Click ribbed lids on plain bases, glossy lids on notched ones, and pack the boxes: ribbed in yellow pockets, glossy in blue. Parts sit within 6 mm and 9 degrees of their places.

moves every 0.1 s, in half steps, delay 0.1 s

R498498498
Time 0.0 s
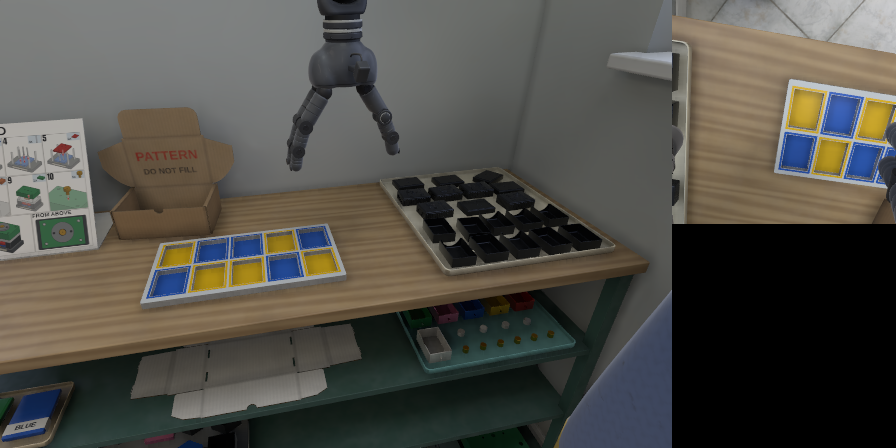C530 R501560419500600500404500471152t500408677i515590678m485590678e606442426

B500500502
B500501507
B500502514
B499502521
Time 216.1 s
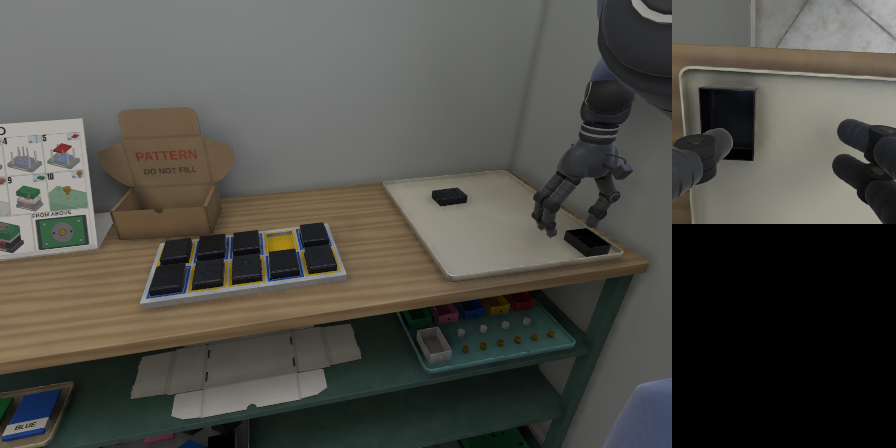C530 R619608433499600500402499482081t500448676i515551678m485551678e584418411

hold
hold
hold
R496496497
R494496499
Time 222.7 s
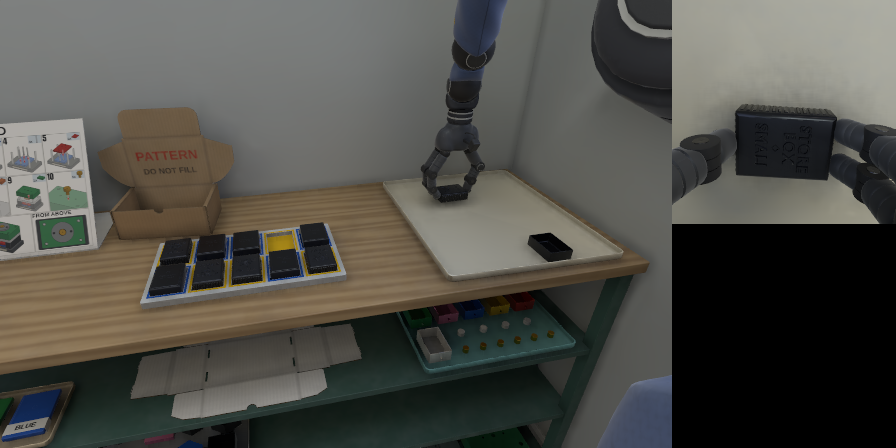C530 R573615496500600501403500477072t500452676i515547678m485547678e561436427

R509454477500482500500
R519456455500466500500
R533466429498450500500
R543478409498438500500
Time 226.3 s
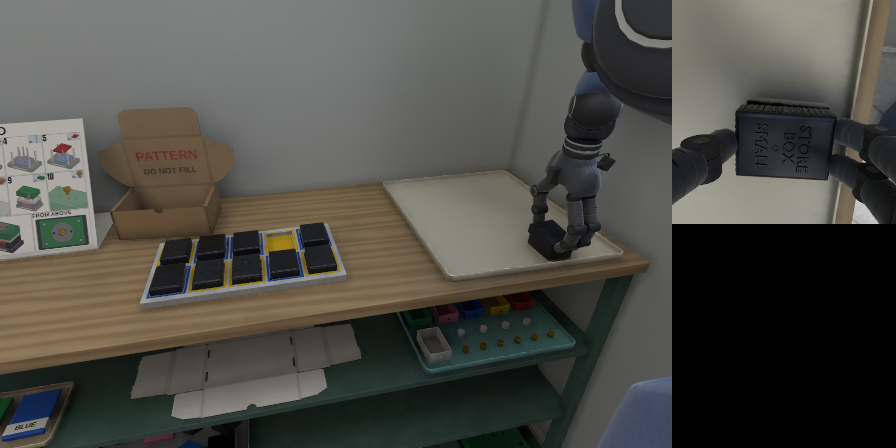C530 R611611432502599512521511403072t500453676i515547678m485547678e566424419

R510502490497502505500e638484452
R507504495497502504500e571502482
R499504506496500501500e500514510
R494506511486500497500e460522529
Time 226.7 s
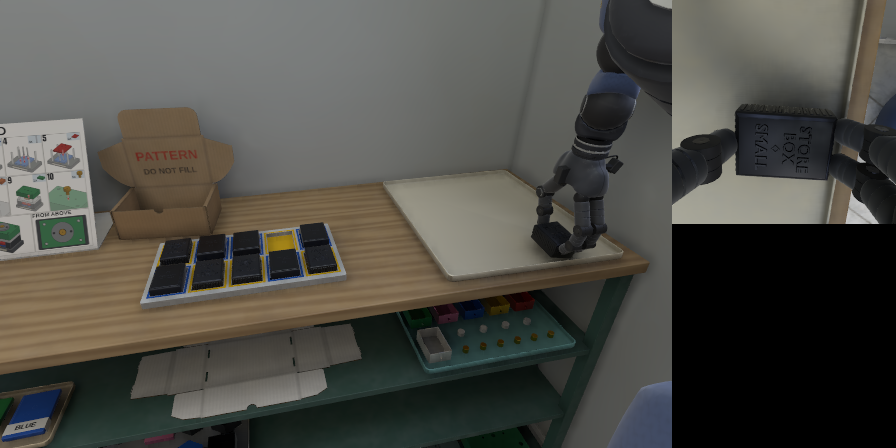C530 R612612431498599510520510403072t500453676i515547678m485547678e592418409

R493510513480500496500e453526533
R496508507
hold
R503498496500500500500
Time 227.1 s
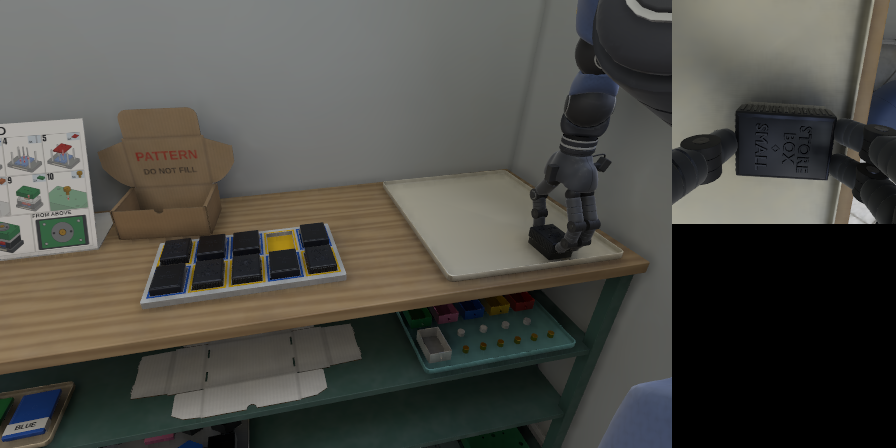C530 R612614433500600500520500402072t500453676i515547678m485547678e585420413

hold
R496496497
hold
hold
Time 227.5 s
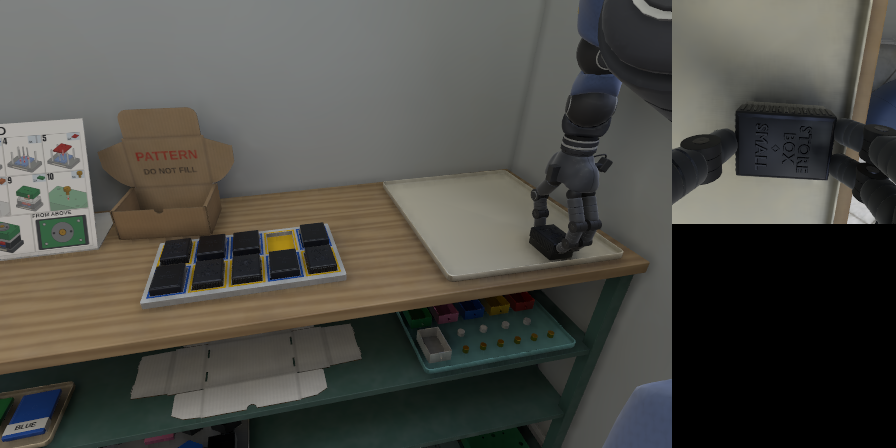C530 R612614433500600500520500402072t500453676i515547678m485547678e585421413

R498498498
R498498498
hold
hold
R496500509
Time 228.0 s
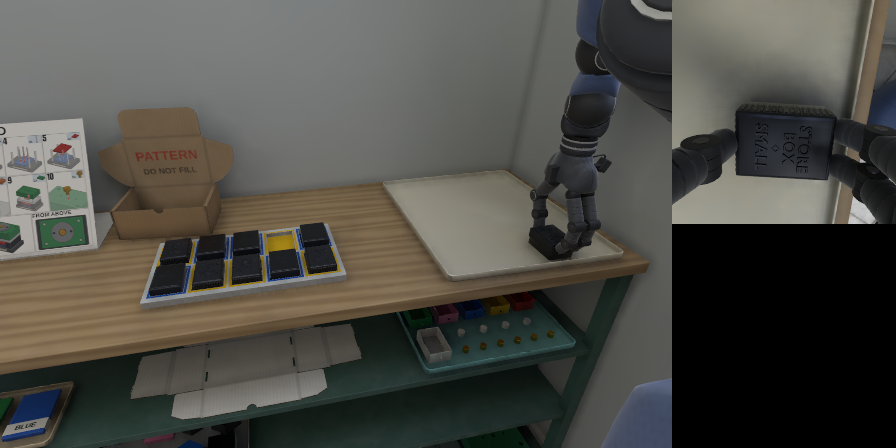C530 R612614433500600500520500402072t500453676i515547678m485547678e585421413

R494502521
R495506515
R497510504
R498512498
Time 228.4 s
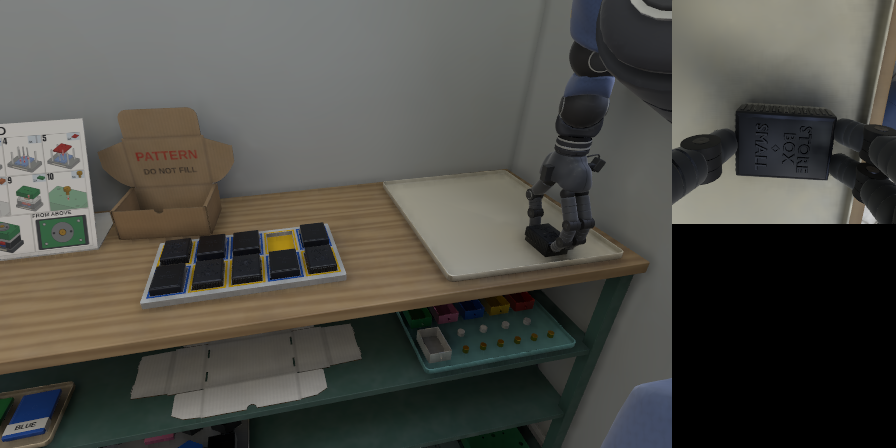C530 R611615437500600500520500402072t500453676i515547678m485547678e584422414

R500514498
R500516498
R498516498
R498516498
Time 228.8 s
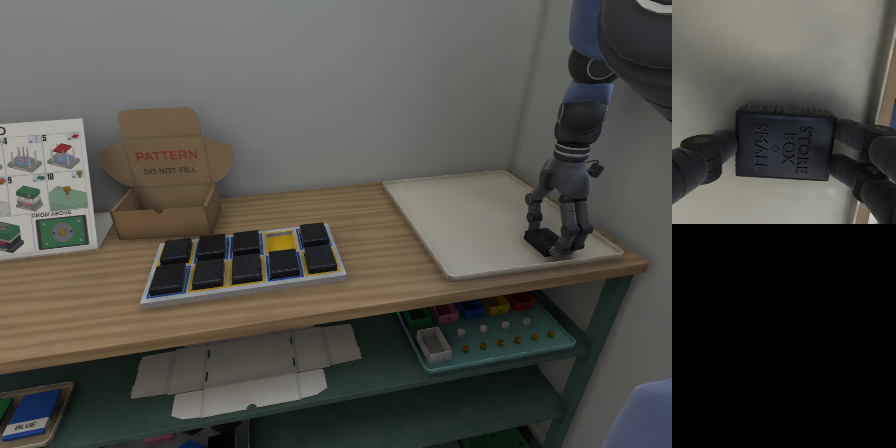C530 R611618437500600500520500402072t500453676i515547678m485547678e585425416

R498514498
R498498498
R498480498
R498460498
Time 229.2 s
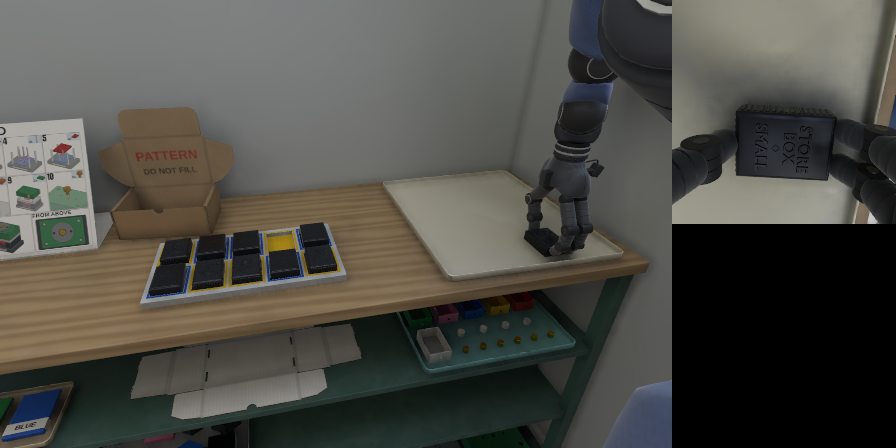C530 R611617437500600500520500402072t500453676i515547678m485547678e585425416

R497444495
R483450495
R470464498
R478480500
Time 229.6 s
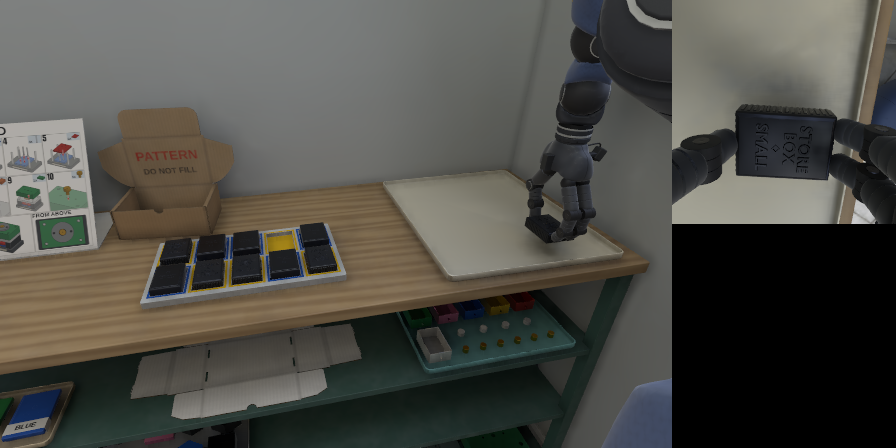C530 R609608436500600500520500402072t500453676i515547678m485547678e582417411

hold
hold
hold
hold
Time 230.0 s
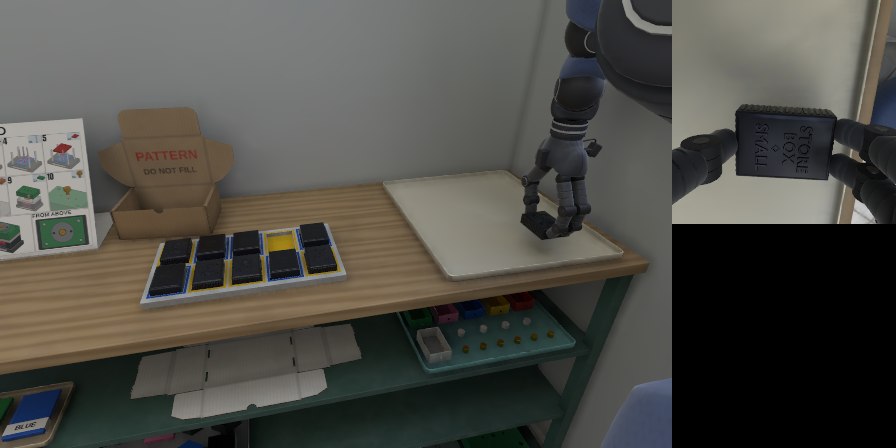C530 R607607437500600500520500402072t500453676i515547678m485547678e580415410

hold
R498494498
R499494496
hold
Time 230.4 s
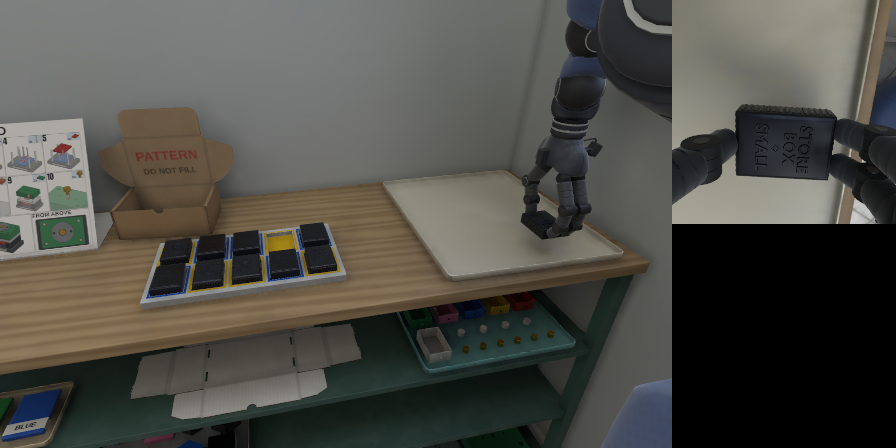C530 R607606437500600500520500402072t500453676i515547678m485547678e580415410

hold
hold
R467496502e473504511
R432492503e427504518
R400490502500500500500e412500513
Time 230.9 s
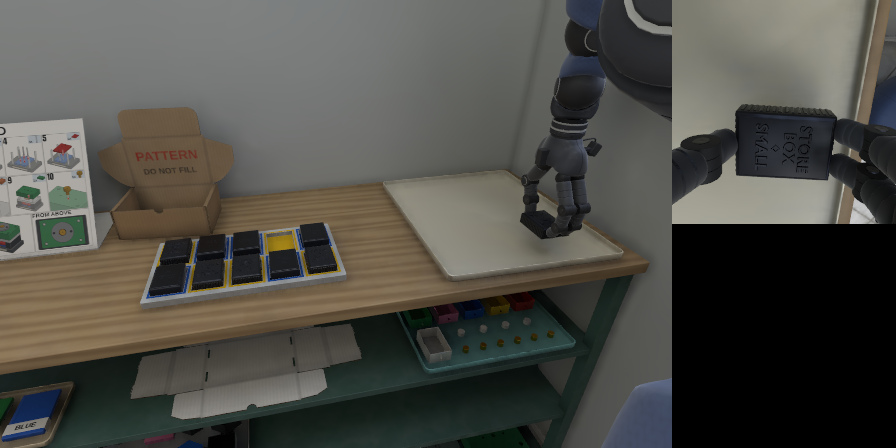C530 R605606437500600500520500402072t500453676i515547678m485547678e578414410

R379490504
R371490503
R371490503
R371492503
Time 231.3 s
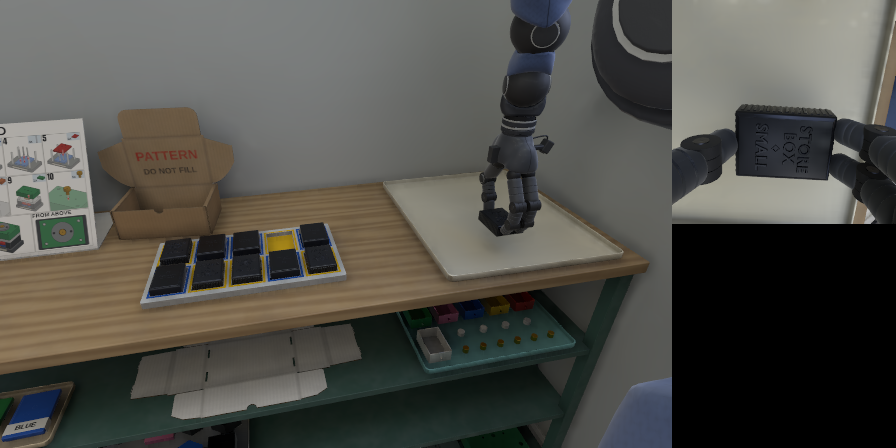C530 R580605438500600500520500402072t500453676i515547678m485547678e561412410

R371492505
R369494504
R369496504
R369498502
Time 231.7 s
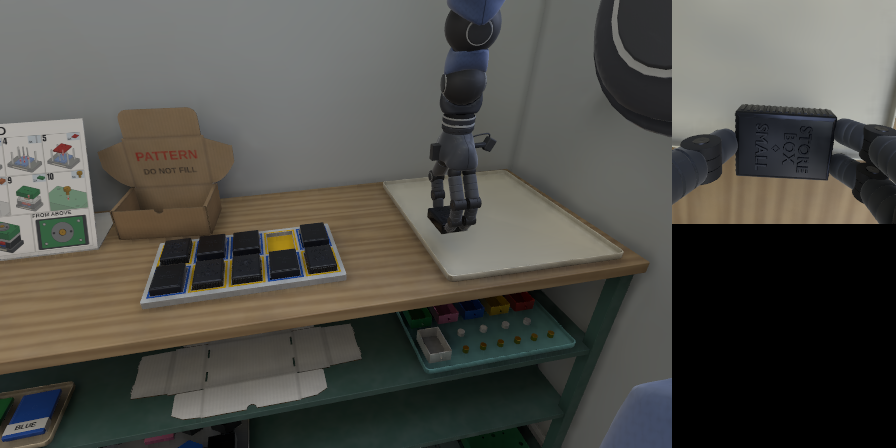C530 R552603439501600500520500402072t500453676i515547678m485547678e550409408

R371498503
R371500505
R370502507
R371504505
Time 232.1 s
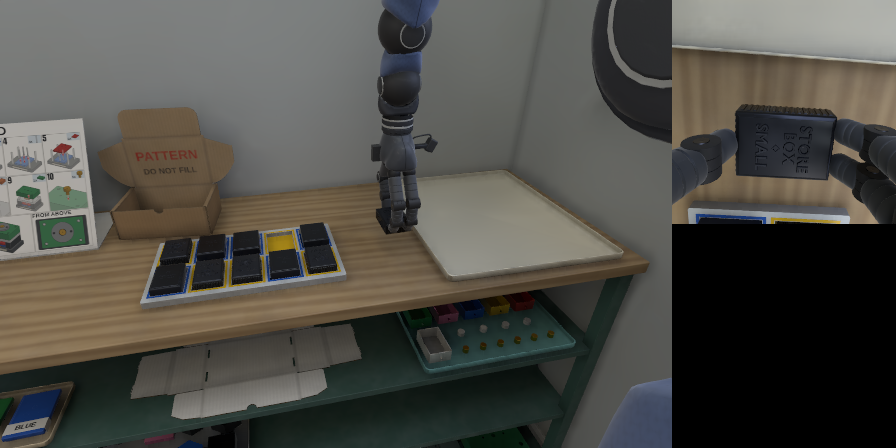C530 R524604440500600500520500402072t500453676i515547678m485547678e541411408

R371504505
R373504505
R373506503
R375508504
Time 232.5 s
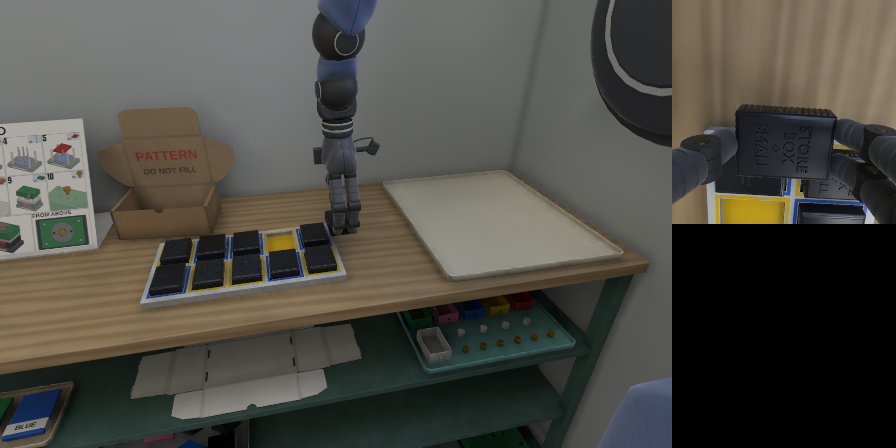C530 R495605442500600500520500402072t500453676i515547678m485547678e532417411

R379508502e467558534
R400506502e475554532
R426504502e475544522
R463500501
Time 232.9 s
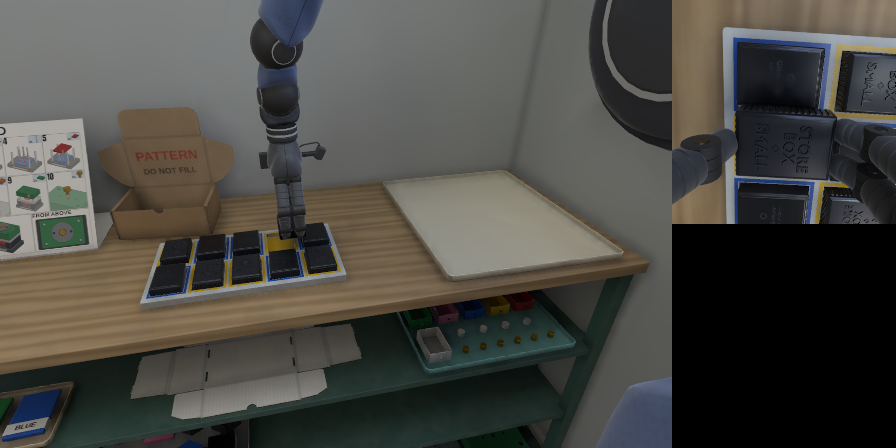C530 R469607443501600500520499402072t500453676i515547678m485547678e525426417

R490498500
hold
hold
hold
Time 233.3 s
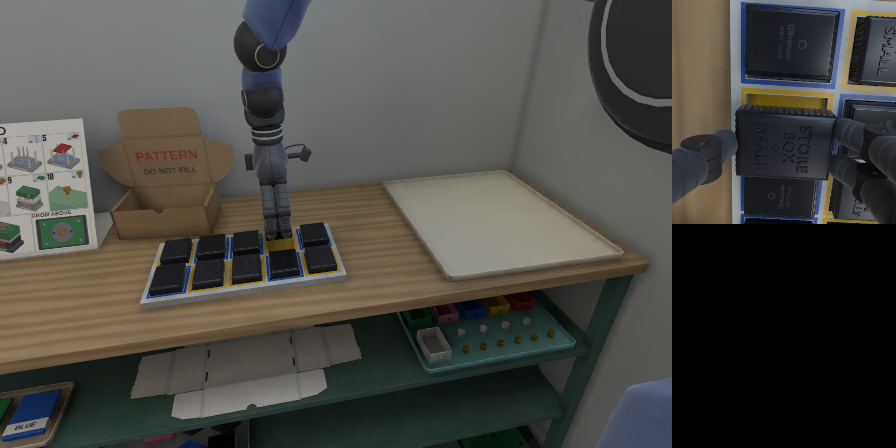C530 R464608443500600500520500402072t500453676i515547678m485547678e523428417

hold
R504496499
R506496499
hold
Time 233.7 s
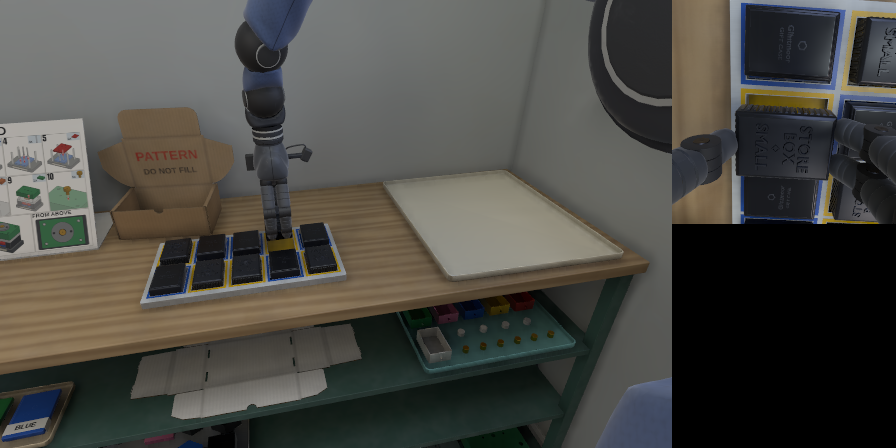C530 R464608443500600500520500402072t500453676i515547678m485547678e523428417

hold
hold
R502514498
R502530498
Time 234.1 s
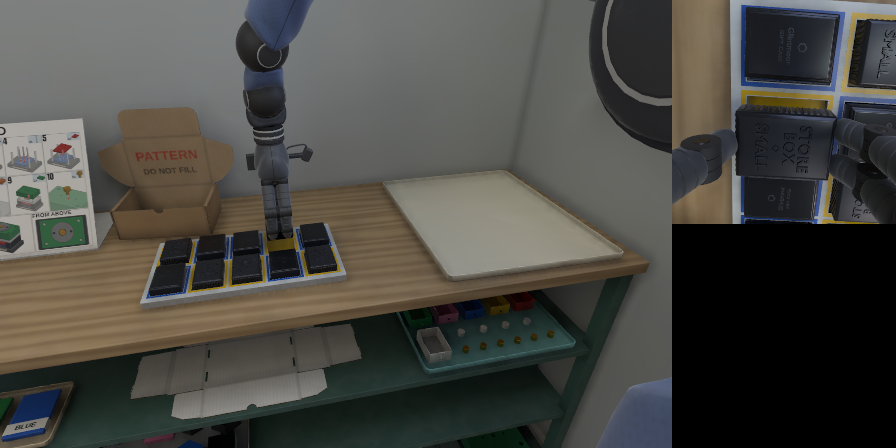C530 R465608443500600500520500402072t500453676i515547678m485547678e523428417

R502534498
R502526498
R502518498
R502510498
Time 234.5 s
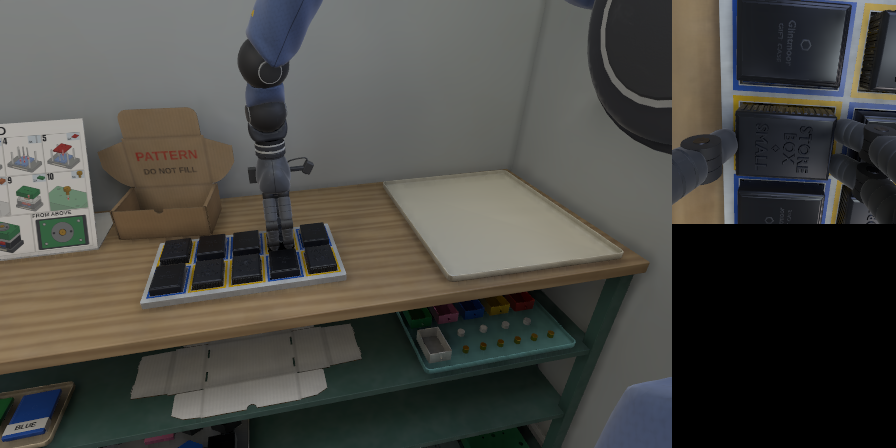C530 R465616443500600500520500402072t500453676i515547678m485547678e521434420

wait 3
R502500498t500514498i500489499m500489499
Rt500501500i500499500m500499500
Rt500499500i500501500m500502500
R502498500t500498500i500503500m500503500
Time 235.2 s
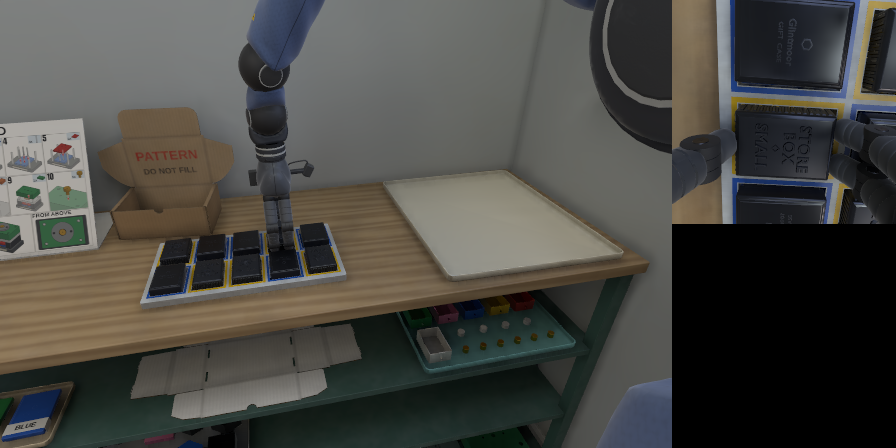C530 R465617443500600500520500402073t500452676i515547678m485547678e521435421

R502492500t500498500i500504500m500504500
R502484498t500498500
R502472498
R503458496i500500501m500500501
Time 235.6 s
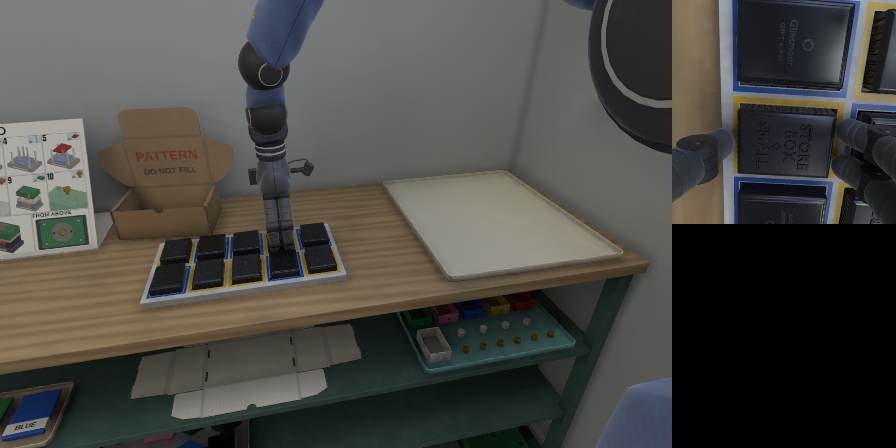C530 R465616443500600500520500402079t500449676i515551678m485551678e521434421

R503440495t500499500i500499500m500499500
R508424489i500499500m500499500
R518404473e524432460
R527394456e533420449
